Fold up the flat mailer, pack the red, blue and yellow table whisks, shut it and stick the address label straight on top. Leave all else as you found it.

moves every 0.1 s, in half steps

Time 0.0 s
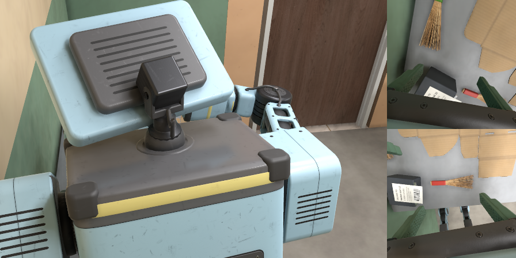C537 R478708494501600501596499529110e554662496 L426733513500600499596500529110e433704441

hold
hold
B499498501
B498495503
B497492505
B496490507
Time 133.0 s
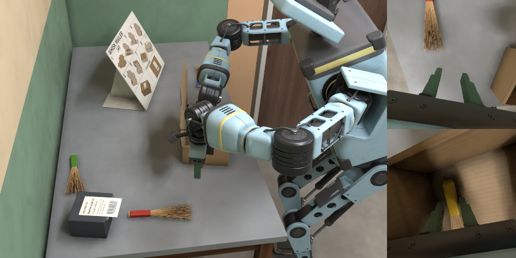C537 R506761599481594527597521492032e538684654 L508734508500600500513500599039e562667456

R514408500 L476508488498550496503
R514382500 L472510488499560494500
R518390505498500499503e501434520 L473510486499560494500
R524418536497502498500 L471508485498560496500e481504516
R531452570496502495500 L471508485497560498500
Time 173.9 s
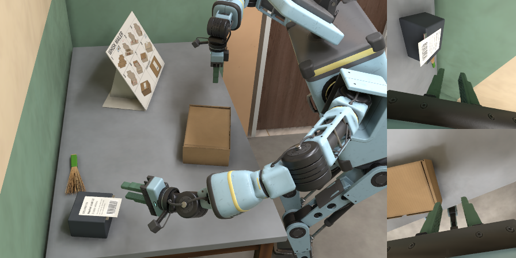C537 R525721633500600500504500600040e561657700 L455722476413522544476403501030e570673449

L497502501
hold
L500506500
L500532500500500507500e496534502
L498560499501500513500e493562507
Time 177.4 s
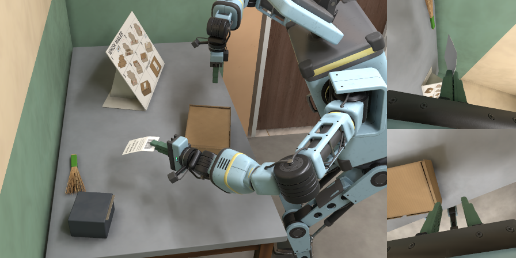C537 R525721633500600500504500600040e561657700 L471723532418510557490401502000e566686453

L537496601500510500500e458490532
L535496600500508500500e455490537
L534496602500508500500
L536496603500508500500
L537496604500508500500
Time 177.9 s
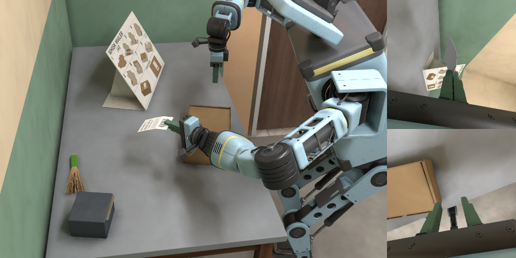C537 R525721633500600500504500600040e561657700 L481722560423509563490401502000e555684463

L536496603500508500500
L536496603500508500500e452494562
L537494601500508500500e453492567
L537494601500510500500e457496572
L537496601498510499500
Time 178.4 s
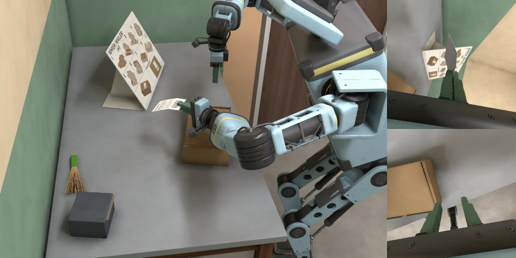C537 R525721633500600500504500600040e561657700 L491720587428509569490401503000e542683480

L536494603500508500500
L536496603500508500500
L537496601500508500500e473504584
L537496601500508500500e477500589
L534496594500508500500e483500583
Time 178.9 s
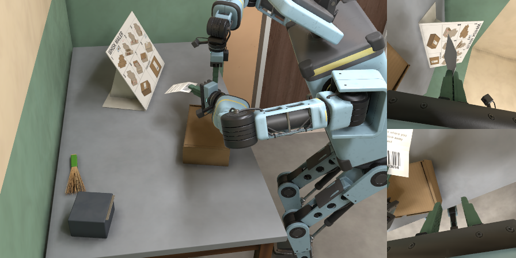C537 R525721633500600500504500600040e561657700 L500719615434510574490401504000e535685503

L522498559
L508498520500502500500
hold
hold
L500500500 B499500501
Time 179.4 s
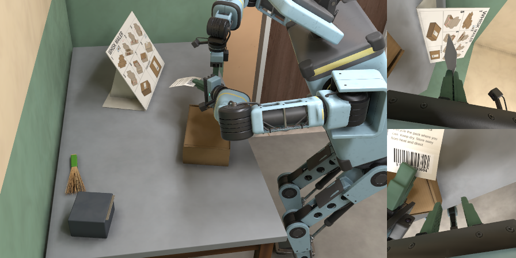C537 R525721633500600500504500600040e561657700 L503719622435510576490401504000e534685510

B495497509
B487493524
B477488541
B469484555
B464481564
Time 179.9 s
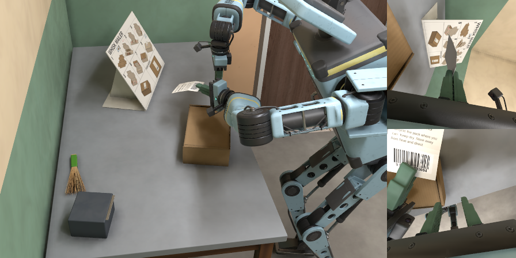C537 R529721625500600500493500600040e557657696 L508719612428510568490401503000e551685503

B462479568
B462479568
B466481563
B471484553
B479488539
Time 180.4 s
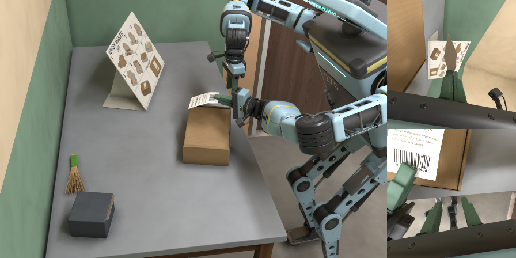C537 R540721610500600500470500595040e551657685 L524719592414509549490401501000e590685496

B488494522
hold
hold
hold
hold
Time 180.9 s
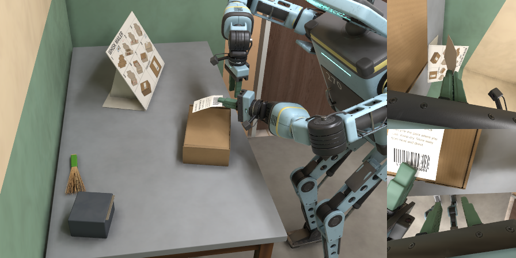C537 R542721607500600500466500594040e550657683 L526719589412510546489401500000e597685496

hold
hold
hold
R465512483500512500500 L503538502
R430524468500522500500 L508574506
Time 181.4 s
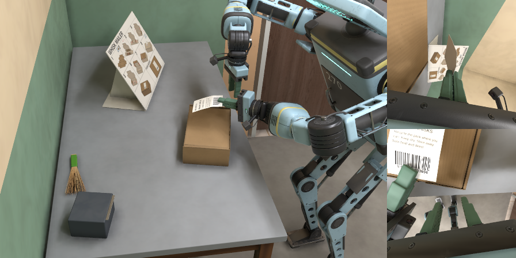C537 R540722606500600500469500595040e549657682 L526721589412509546490401501000e597687496

R411532460500528500500 L508582503e506560512
R412530458500528500500 L504566501e506542509
R415528461502528501500 L504552501e506534509
R415528461501528503500 L507542500
R414528460499528502500 L504528498
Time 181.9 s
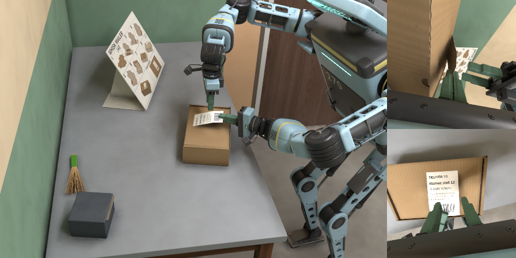C537 R517730596501600501494499600040e544663666 L528738590412510546490401501000e599699499

R419528463499526502500 L500516500
R448516476
R481506492499506502500
hold
hold
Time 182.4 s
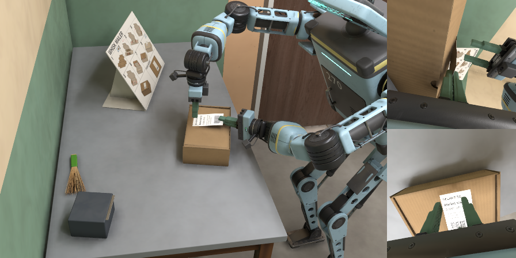C537 R505734591500600500507500600040e543667657 L528740590412510546489401501000e599701500

R503524502e498504499 L503500492
R507548505 L505500489
R508548503 L504500491500498500500
R502532501
R500522500
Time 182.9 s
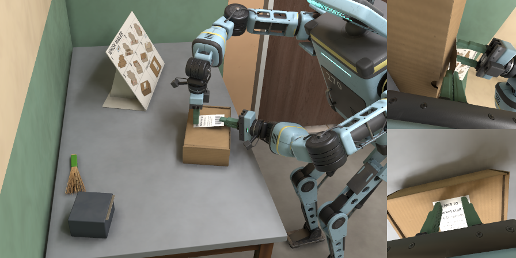C537 R506742592500600500507500600040e543670657 L529740588411510545489401501000e600701498

R500518500
R500512500
hold
hold
L500500500500500500511
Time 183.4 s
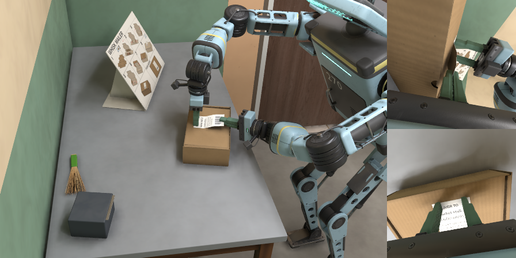C537 R506743592500600500507500600040e543671657 L529740588411510545489401501000e600701498

hold
hold
hold
L506498499500502500503
L517492500500504500500
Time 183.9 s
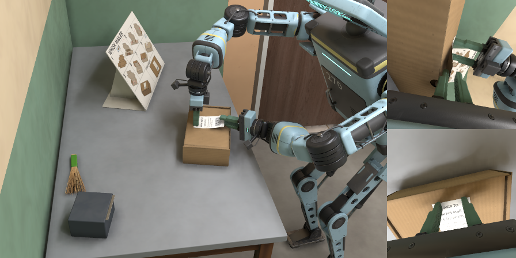C537 R506743592500600500507500600040e543671657 L529740588411509545490401501014e600701498

L533492498500504500510
L547492496e510494482
L554498499500500500512e509496484
L553500508
L545518512499502497509
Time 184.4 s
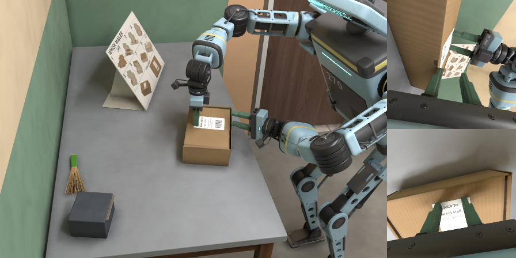C537 R506743592500600500507500600040e543671657 L541738588412509547491400501036e602700494

L526530508
L502530501
L488530499
L482522502
L477510501
